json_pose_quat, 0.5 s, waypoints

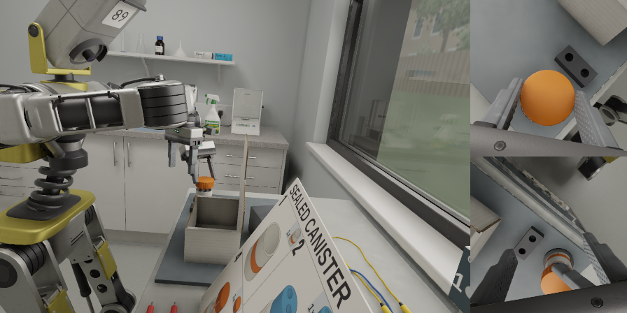R 318 90 152, -1 -6 -100, -81 58 -2, 76. L 379 164 93, 35 -46 -82, -79 -61 -1, 58. Base. Camera 497 -713 424, -3 96 -27, 100 5 8
{"right": {"position": [0.318, 0.090, 0.152], "rotation": [0.018, 0.456, -0.889, 0.023], "gripper": 0.076}, "left": {"position": [0.379, 0.164, 0.093], "rotation": [0.132, 0.854, -0.422, 0.273], "gripper": 0.058}, "base": [0.000, 0.000, 0.000]}

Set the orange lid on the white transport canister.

{"left": {"position": [0.378, 0.166, 0.073], "rotation": [0.132, 0.854, -0.423, 0.272], "gripper": 0.050}}
